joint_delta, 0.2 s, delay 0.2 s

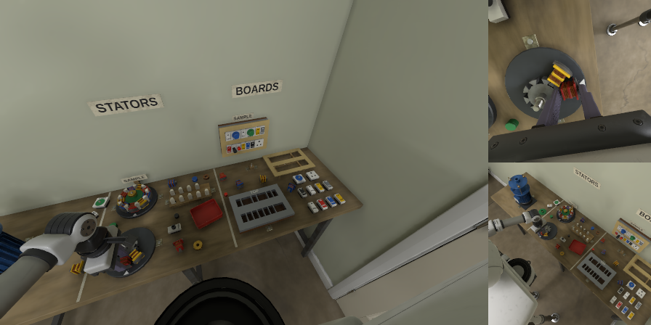R joints -102 96 102 122 91 76 71, 542 278 51, 1 0 -100, -100 0 -1, 32. Torso joints 624. Base. Camera 248 -26 641, 69 -23 -68, -32 -95 0

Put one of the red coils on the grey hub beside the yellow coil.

R499503497502497501499502
